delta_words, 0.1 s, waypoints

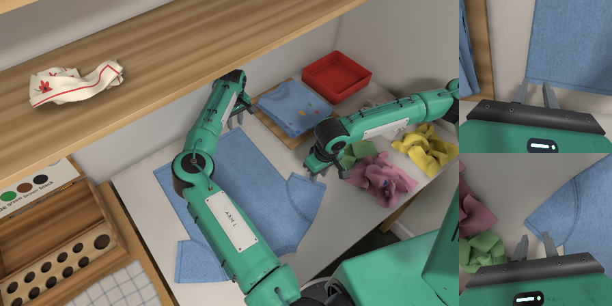R 224 880 524, 0 100 0, -85 0 -52, 31. L -38 883 758, 0 100 -1, -85 -1 -53, 31. Base. Camera 938, -5 81 58, 100 7 0

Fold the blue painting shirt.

R left 6 down 21 near 6 tipaway 0 L right 4 down 21 away 3 tipaway 0 B500500500
